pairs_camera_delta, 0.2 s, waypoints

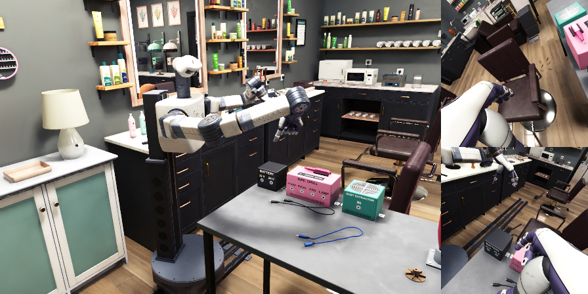R 240 -42 1240, -33 81 48, 48 -30 83, 52, tips 15 0 124, 15 91 124, 6 43 75, -10 40 67, -21 39 60. L 286 -155 1712, 3 95 32, -96 -5 26, 96, tips 15 12 123, 21 -106 124, 4 -106 125, -13 -107 122, -28 -104 102. Camera 693, -3 -95 -32

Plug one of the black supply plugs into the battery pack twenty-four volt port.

R: position x=+17 y=+44 z=+27 rotation rx=+0.0 ry=-0.5 rz=-0.2 grip=-16 thumb thumb_x=+0 thumb_y=+12 thumb_z=-13 index index_x=+1 index_y=-13 index_z=-17 middle middle_x=+0 middle_y=+0 middle_z=+0 ring ring_x=+0 ring_y=+0 ring_z=+0 little little_x=+0 little_y=+0 little_z=+0 | L: position x=+0 y=+0 z=+0 rotation rx=+0.0 ry=-0.1 rz=+0.0
